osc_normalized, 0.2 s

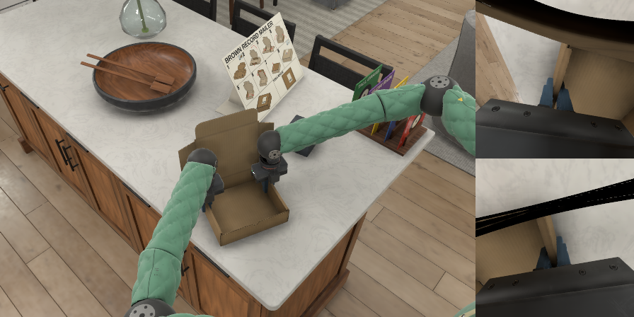R 824 9 934, 0 -1 -100, -20 -98 1, 9. L 865 230 953, 1 0 -100, -20 -98 -1, 8. Base. Camera 141 614 2049, 56 -39 -73, -58 -82 0

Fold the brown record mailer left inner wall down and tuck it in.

[0.000, 0.000, 0.000, 0.000, 0.000, 0.000, 1.00, -0.005, -0.001, -0.021, 0.001, 0.007, -0.012, 0.90, 0.000, 0.000, 0.000]
